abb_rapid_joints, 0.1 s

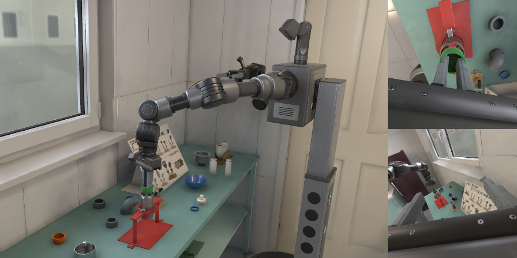R joints 53 25 -21 140 -65 -18 -75, 447 -16 560, 35 94 -7, 93 -35 -9, 110. L joints 95 71 -126 50 -66 21 -35, 389 763 208, -1 0 -100, 96 -29 0, 15. Torso joints 848. Camera -394 1822 779, 47 -84 -25, -87 -50 5
T_ROB_R: MoveAbsJ [52.7,25.1,-20.8,139.7,-65.0,-17.7,-74.7], vmax, fine, tool0;
T_ROB_R: g_MoveTo 110.0;
T_ROB_L: MoveAbsJ [94.7,71.4,-126.2,49.5,-66.0,21.1,-34.6], vmax, fine, tool0;
T_ROB_L: g_MoveTo 15.4;
Set_torso [847.8];

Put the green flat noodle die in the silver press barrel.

T_ROB_L: MoveAbsJ [92.2,70.9,-125.9,48.7,-63.8,21.9,-33.9], vmax, fine, tool0;
T_ROB_L: g_MoveTo 18.3;
